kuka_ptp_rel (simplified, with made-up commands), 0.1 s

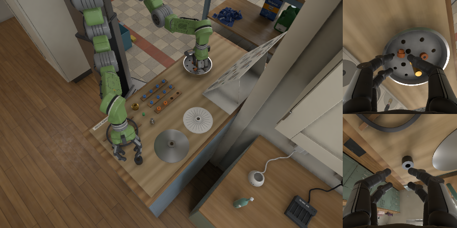R joints 49 2 57 55 146 107 55, 457 -626 980, 28 -31 -91, 74 67 0, 36, tips 18 -26 146, 18 26 147, -18 26 147, -18 -26 147. L joints -25 20 27 67 117 147 93, 549 -1 939, 5 4 -100, -63 77 0, 30, tips 18 23 147, 18 -23 147, -18 -23 146, -18 74 147. Torso joints 758. Base. Camera 721 -825 1835, -18 46 -87, 92 40 2

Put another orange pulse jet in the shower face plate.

R: PTP_REL {A1 0.01, A2 -0.06, A3 0.04, A4 0.05, A5 0.00, A6 0.02, A7 -0.02}
R: GRIP(36.0)
L: PTP_REL {A1 0.61, A2 0.21, A3 -1.11, A4 0.11, A5 1.77, A6 -1.02, A7 0.58}
